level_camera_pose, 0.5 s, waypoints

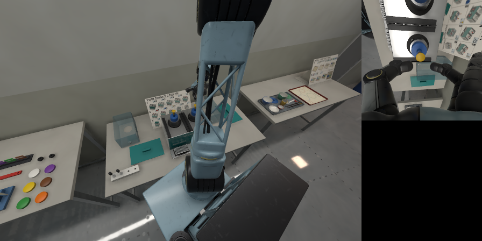R 117 617 676, -6 99 10, -34 -11 93, 39, tips 0 -32 158, 30 121 160, 0 30 160, -30 122 159. Base. Camera 993, 0 78 63, 100 0 0
R529654419494599510466489593039t500500500i500500500m500500500r500500500 B500500500

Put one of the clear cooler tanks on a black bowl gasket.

R529653419495599509466490594038i500504496r500503497
